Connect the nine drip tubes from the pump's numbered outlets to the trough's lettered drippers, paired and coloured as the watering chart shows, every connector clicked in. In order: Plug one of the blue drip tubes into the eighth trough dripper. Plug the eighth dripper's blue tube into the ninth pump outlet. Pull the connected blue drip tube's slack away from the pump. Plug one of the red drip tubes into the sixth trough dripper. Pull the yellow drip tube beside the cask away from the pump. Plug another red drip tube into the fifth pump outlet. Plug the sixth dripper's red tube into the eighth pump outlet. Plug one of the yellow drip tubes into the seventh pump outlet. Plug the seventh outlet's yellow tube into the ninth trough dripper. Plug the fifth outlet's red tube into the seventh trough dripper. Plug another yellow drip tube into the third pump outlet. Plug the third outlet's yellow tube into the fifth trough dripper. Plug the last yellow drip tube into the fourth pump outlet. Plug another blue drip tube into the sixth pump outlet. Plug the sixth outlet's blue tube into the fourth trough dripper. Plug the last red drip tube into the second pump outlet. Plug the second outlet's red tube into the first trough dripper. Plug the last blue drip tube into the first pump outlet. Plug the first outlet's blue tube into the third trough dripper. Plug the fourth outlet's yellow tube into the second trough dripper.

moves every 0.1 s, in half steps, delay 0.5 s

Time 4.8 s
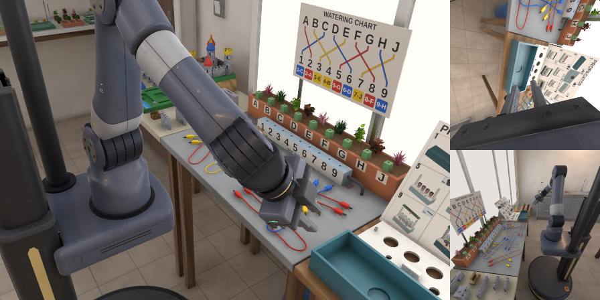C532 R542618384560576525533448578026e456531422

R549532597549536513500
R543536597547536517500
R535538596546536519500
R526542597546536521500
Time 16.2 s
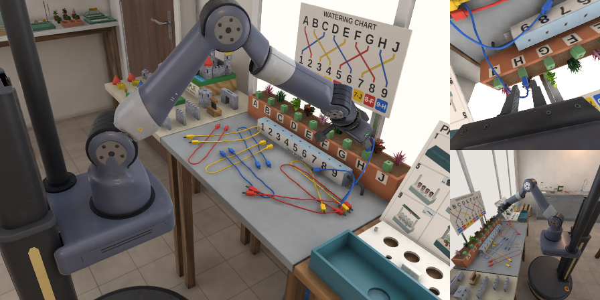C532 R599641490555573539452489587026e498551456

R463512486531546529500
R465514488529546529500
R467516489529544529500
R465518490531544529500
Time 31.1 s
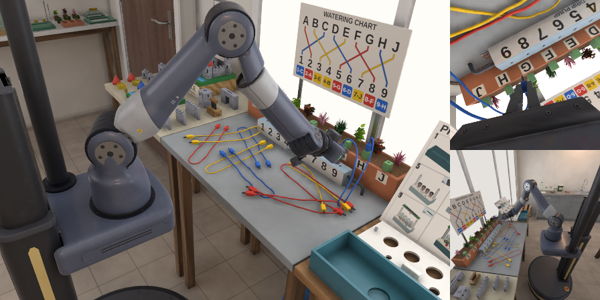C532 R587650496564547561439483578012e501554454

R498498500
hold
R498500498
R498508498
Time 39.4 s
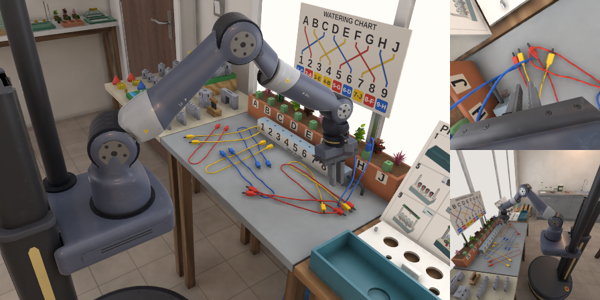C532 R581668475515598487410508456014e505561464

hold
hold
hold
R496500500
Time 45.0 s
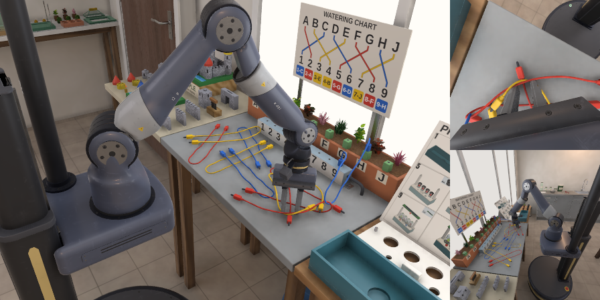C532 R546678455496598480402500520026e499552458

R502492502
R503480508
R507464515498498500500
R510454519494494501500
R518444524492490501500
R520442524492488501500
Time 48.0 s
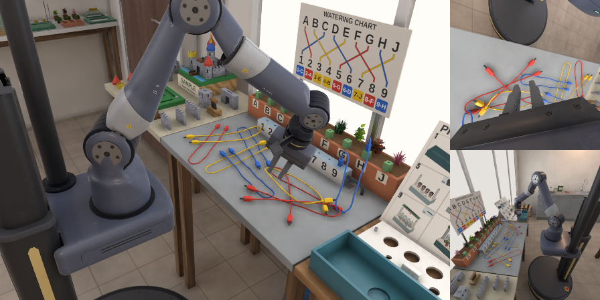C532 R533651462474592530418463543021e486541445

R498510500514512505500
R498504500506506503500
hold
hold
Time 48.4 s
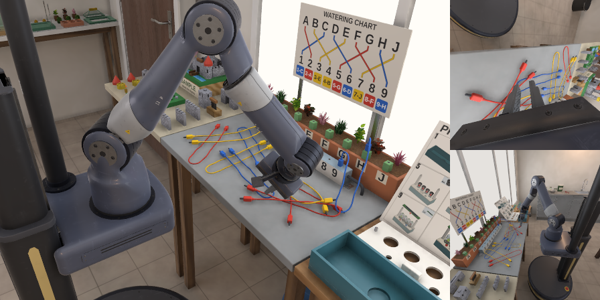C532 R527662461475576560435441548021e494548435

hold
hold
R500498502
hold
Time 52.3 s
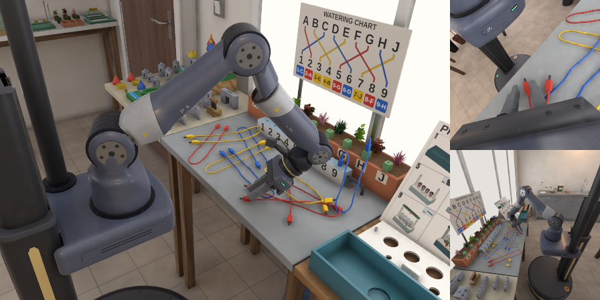C532 R518674469429570505507500600026e510566458

hold
hold
hold
hold
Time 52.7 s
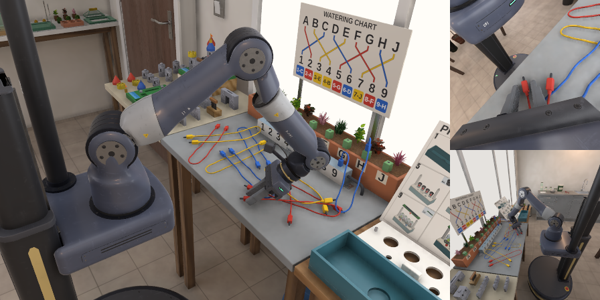C532 R518677470429570505507500600026e511568458

hold
R498488498501498494500
R500472498503494490500
R504448502508490479500
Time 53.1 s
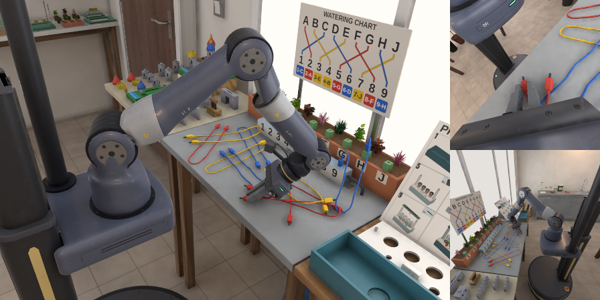C532 R518677470428570505507500600012e511568459

R509430507511486469500
R519418516514484465500
R533416527514484465500
R548426539514484465500
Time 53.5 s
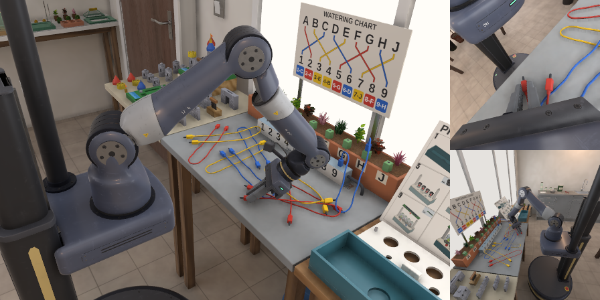C532 R518676470430571505506499600012e511567458

R557440548513482467500
R567450555516482465500
R569460557516484465500
R573468558514484465500
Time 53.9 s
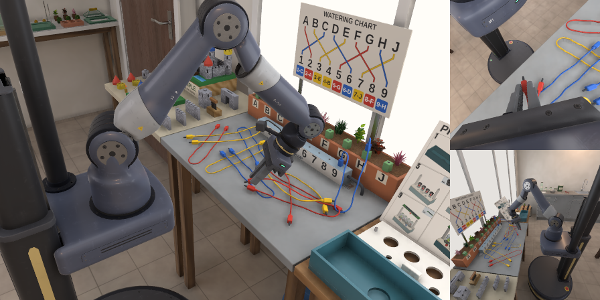C532 R521660472448585505493490599012e497551458

R574474560514484463500
R576478562516484463500
R574480560516484465500
R576484562516484463500
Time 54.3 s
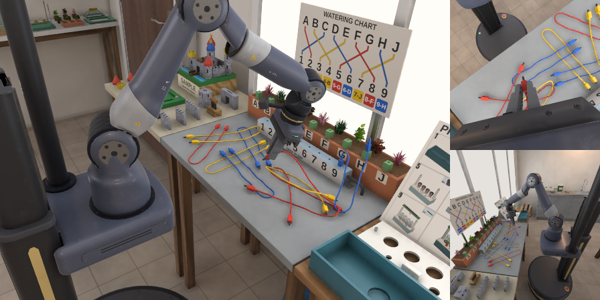C532 R535648484471595509477483596012e487543460

R576486564516484463500
R576488562516484463500
R576490560514482463500
R571496555514484463500
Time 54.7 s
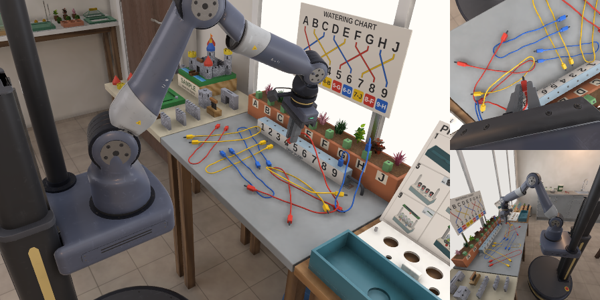C532 R551642497495598517461482590012e485542463

R563500551516484463500
R552504541516484463500
R543508532516484465500
R530512523513484467500
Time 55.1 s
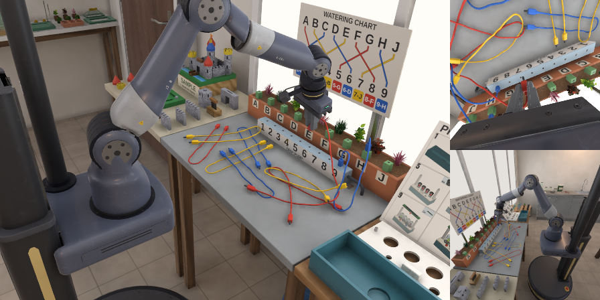C532 R568639511518594529445485582012e487544466

R521514514511488473500
R512512505508494483500
R504508500
hold
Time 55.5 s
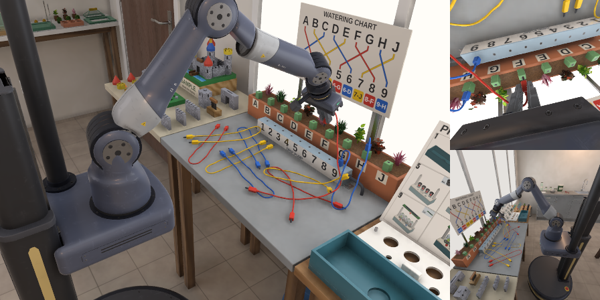C532 R581639522537583542432493573012e491548469

hold
hold
hold
hold
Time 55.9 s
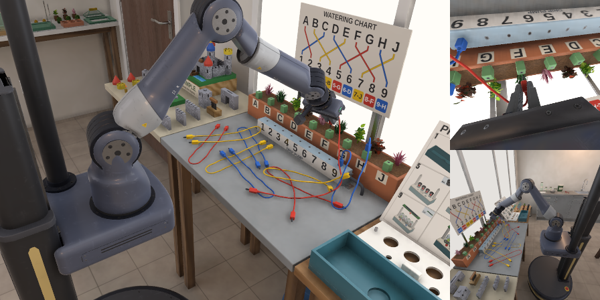C532 R586642525547572551426500568012e494551469

R498498498
hold
hold
R500502498
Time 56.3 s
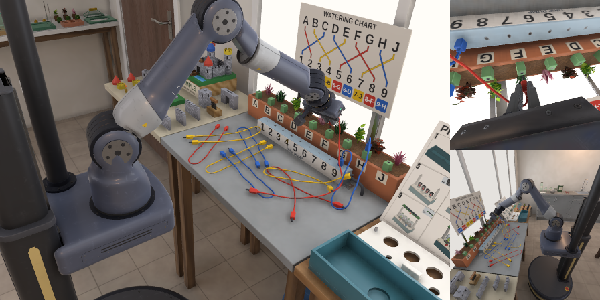C532 R586642525547572551426500568012e494551470

R500508498
R500512498
R498512498
R498514498
R498518496
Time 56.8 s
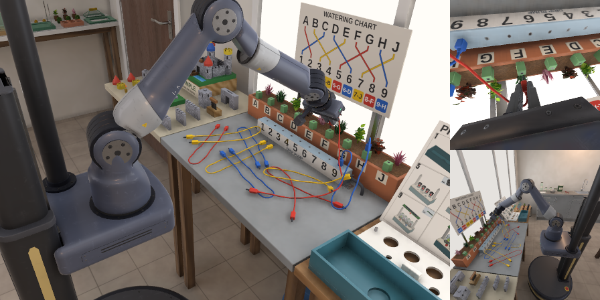C532 R586642525547572551426500568012e494551470

R498524498
R498526498
R498526498
hold
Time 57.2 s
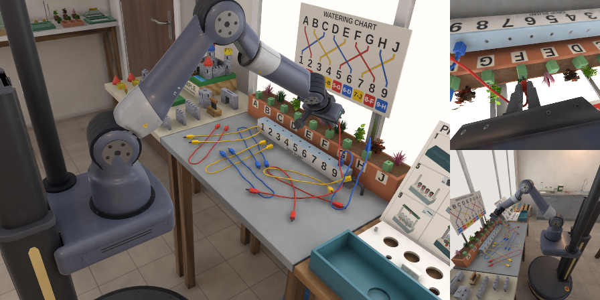C532 R586645525547572551426500568012e495552470

hold
R498510498
R498502498498500502514
hold
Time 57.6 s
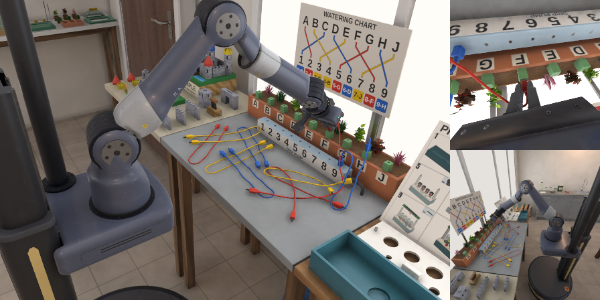C532 R586647525547571552426500568012e496553470

R498498498
hold
hold
hold
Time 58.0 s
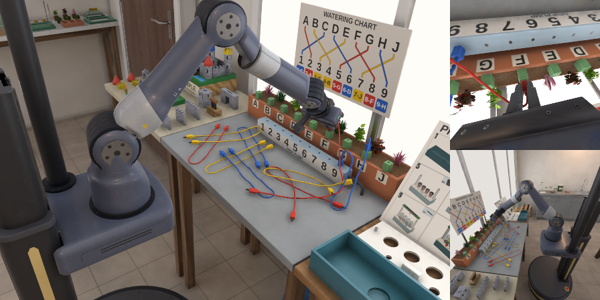C532 R586648525547572551426500568013e497553470

hold
R495494493
R489488489
R482480482
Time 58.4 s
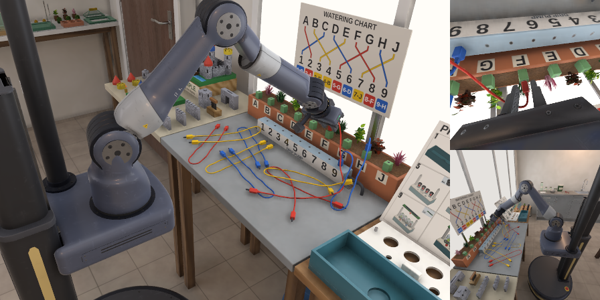C532 R586648525547572551426500567026e496553470

R474474475498498500500
R469472469490490499500
R467472465482480496500
R468474461473466491500
R468476457465456488500
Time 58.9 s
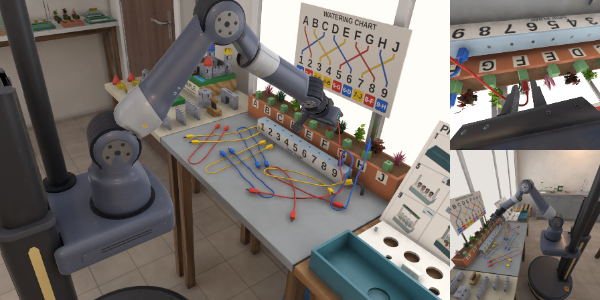C532 R585647524547572551426500568026e495552469

R471482453461454490500
R475492449459452490500
R481500448461452488500
R483508446461452488500
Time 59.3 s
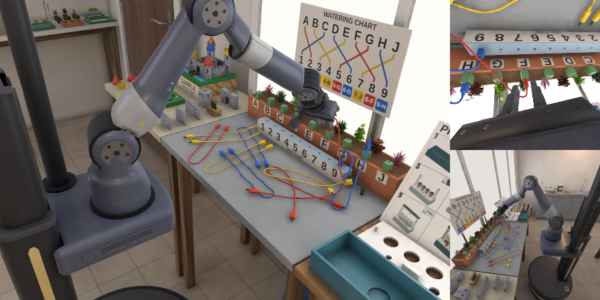C532 R578641516543576549419508559026e490546466

R487516446459452488500
R493522449459454490500
R497526449461454490500
R499528452461454488500
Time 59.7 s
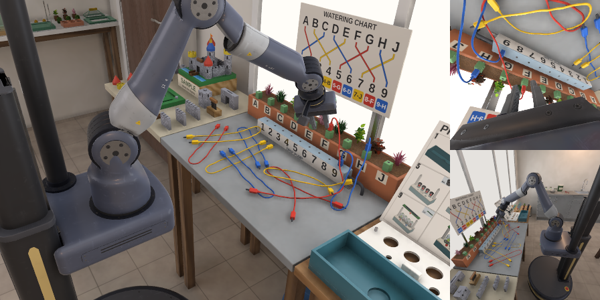C532 R573638507536584540407527527026e485542462

R499530452461454488500
R501530454459452488500
R502530458461454488500
R502528464461454488500
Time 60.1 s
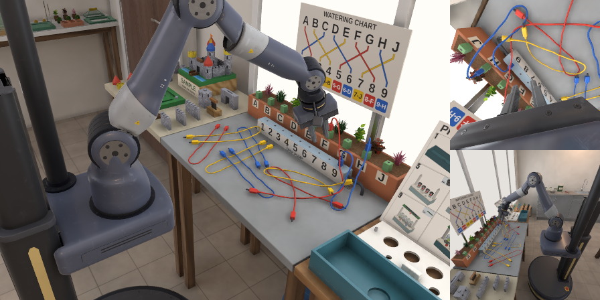C532 R570641496532591525409537482026e484541461

R503522468461454488500
R501516474461454488500
R500514480465458488500
R499510486471466491500
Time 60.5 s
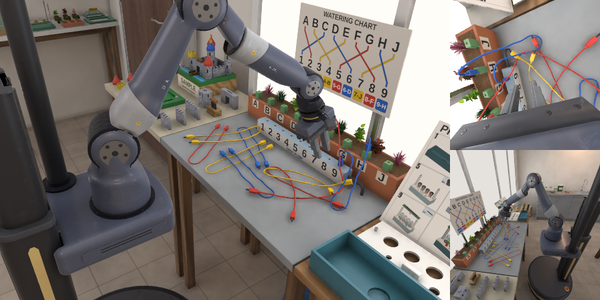C532 R571649484535593507429531436026e486542461

R501506490479476494500
R501502494486484495500
R498500496492492497500
hold
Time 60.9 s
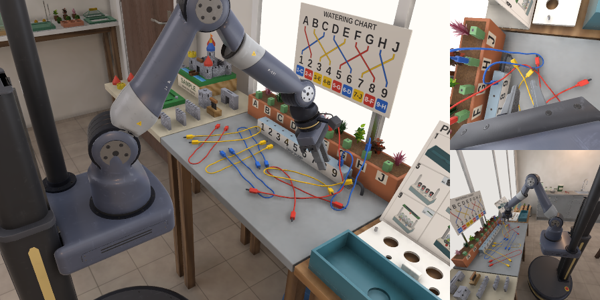C532 R571653478542591494455515412026e487543463

hold
R506504501497502490493
R512510501494504477500
R518516504493504471500
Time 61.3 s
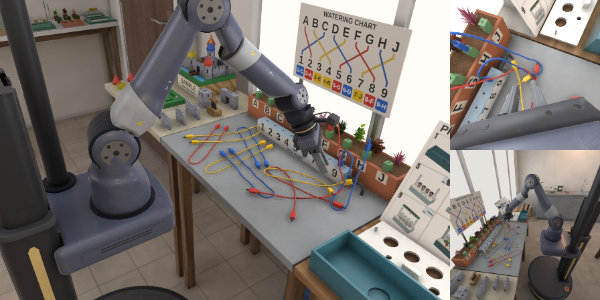C532 R572655476549586488475501403026e487544464

R522518504493504469500
R526520505491504467500
R536524504490504461500
R542526504490504457500
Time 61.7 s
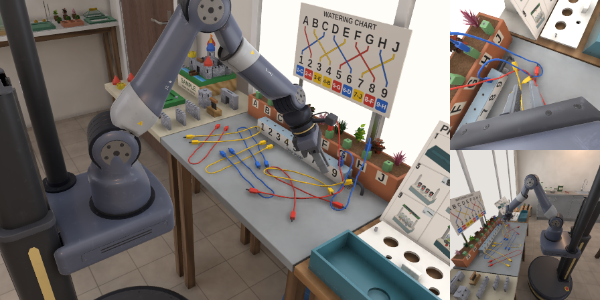C532 R572655476552585487475500403020e488544465

R542524500490504457500
R536518498492504461500
R529512495496502478500
R519508494499500492500
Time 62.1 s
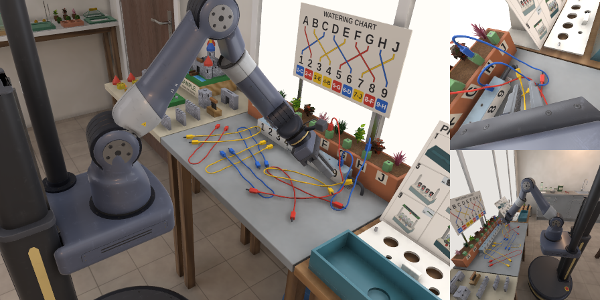C532 R577660477568570480472500404019e492549470

R513504493
hold
R502500498
hold
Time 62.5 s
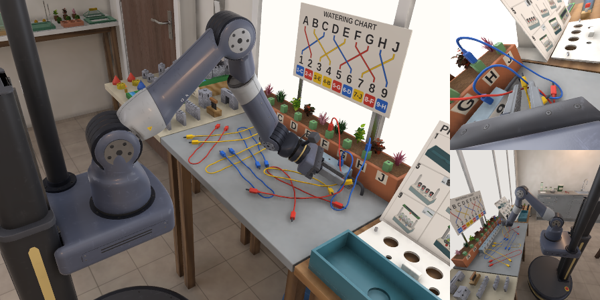C532 R586666478586544473469502405019e502563477

hold
R498498498
hold
R492500501
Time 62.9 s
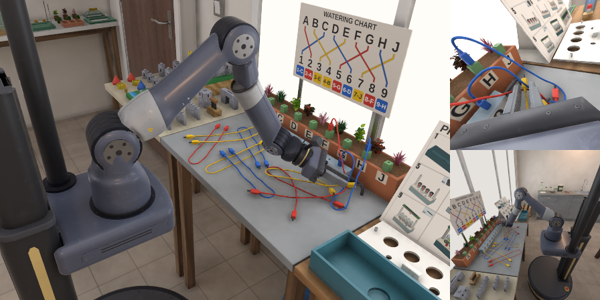C532 R589667477587542473469503405019e505566477

R485504505
R485510507
R487514505
R492510501
